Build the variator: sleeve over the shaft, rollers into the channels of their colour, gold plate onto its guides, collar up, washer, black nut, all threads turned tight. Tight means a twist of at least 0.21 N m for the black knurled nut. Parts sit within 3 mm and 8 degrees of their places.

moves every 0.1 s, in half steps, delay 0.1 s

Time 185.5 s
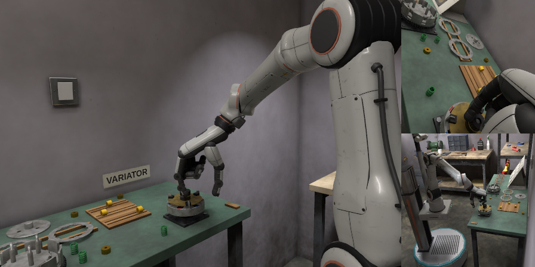C508 R498567453500600500400500507049t522518676i524614679m509562605r486557594l470556585e561479361

R476486503i497508499
R487474501i499498499
R488472507i500495500
R482482516498502501500i500494500
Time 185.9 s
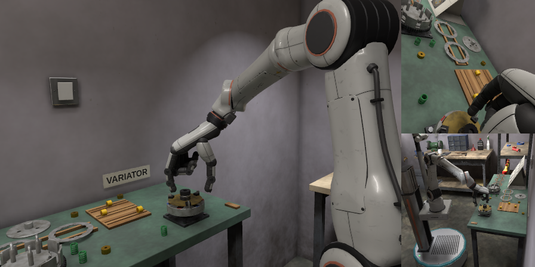C508 R494563455500600501400500508051t522518676i521618678m509562605r486557594l470556585e560479362

R478496521
R477502524501500497500
R485502517
hold
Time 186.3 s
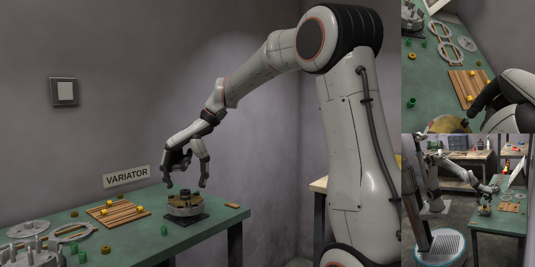C508 R490563459502600500400502508050t522518676i521615678m509562605r486557594l470556585e557480367

hold
hold
hold
R500504500t500502500i501495494
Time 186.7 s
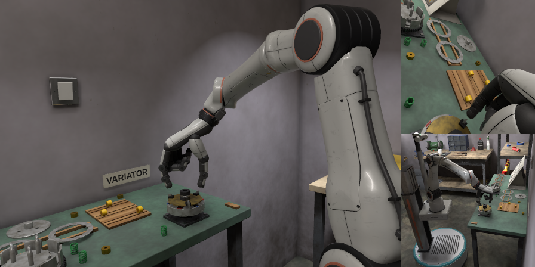C508 R490563460502600500400502508050t522518676i521615678m509562605r486557594l470556585e558480367

R500510500t500505496i501493491
R501518497500498500500i500494491
R501522497t500504494i500496491
R502526499t500502494i501496491
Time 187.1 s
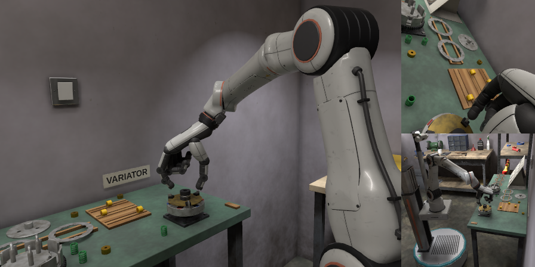C508 R490566459502600500400502507041t522523673i522607668m509562605r486557594l470556585e557481368

R502528499t499501497i501496491
R501524497t499501497i501496493
R502516499t501505490i501496496
R502510499i501496498
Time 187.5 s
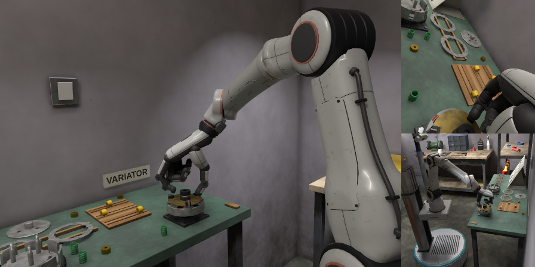C508 R490572460502600500400502507034t522526666i523600657m509562605r486557594l470556585e557481369

R502506499t501504491i500496500
Rt501504494i501495500
Rt501504496i501495500
Rt501504498i501495500
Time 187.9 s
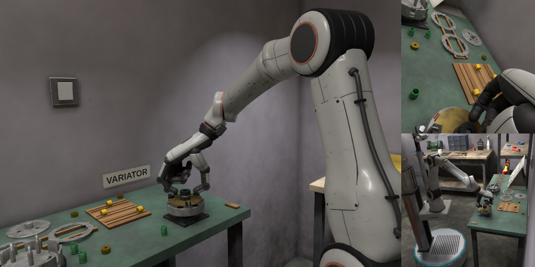C508 R490573460502600500400502507025t523532655i524595657m509562605r486557594l470556585e557481369

Ri500495500
Rt500503500i500495500
Rt501506500i501495500
Ri500499500
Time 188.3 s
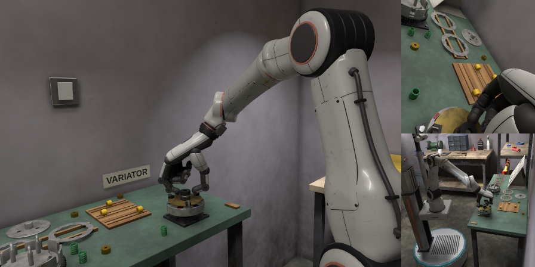C508 R490573460502600500400502507018t524537655i525590657m509562605r486557594l470556585e557481369

R502498499500504500500t501505500
R502498499500524500500t500500499i500498499
R502500499500544500500t500506497i501491496m500500498r500500498l500500498
R501498497503554501500t501513495i503484493m500499495r500500496l500500496
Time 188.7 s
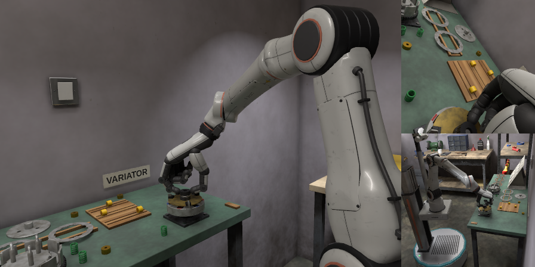C508 R490573460502600499403502525015t524540654i525589656m509562604r486557594l470556584e558480365

R502498496503558501500t502518493i504481491r500500496l501500496
R503496498503558501500m500500495r500500496l501501496
R502496496502552499500t503519493i503481491m500500496r500500496l501501496
R502498496502546499500m500500496r499500496
